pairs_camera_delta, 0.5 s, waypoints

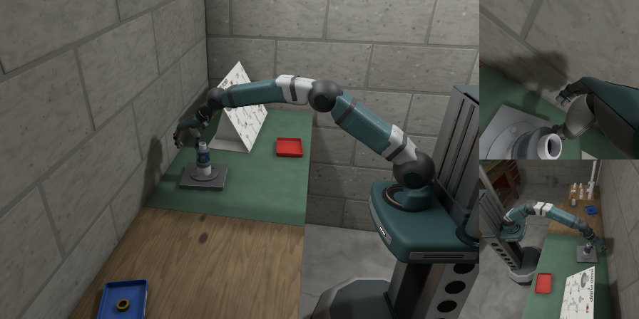R -190 -47 1395, -3 84 53, -92 -23 31, 48, tips 1 21 122, 21 84 125, 4 84 126. Base. Camera 1572, 0 -85 -52

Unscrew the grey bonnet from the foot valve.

position x=+29 y=+12 z=-18 rotation rx=-0.2 ry=-0.3 rz=-0.1 grip=+16 thumb thumb_x=+21 thumb_y=-17 thumb_z=+2 index index_x=+0 index_y=+0 index_z=+0 middle middle_x=+0 middle_y=+0 middle_z=+0 | base forward=+0 left=+0 turn_left=+0.2
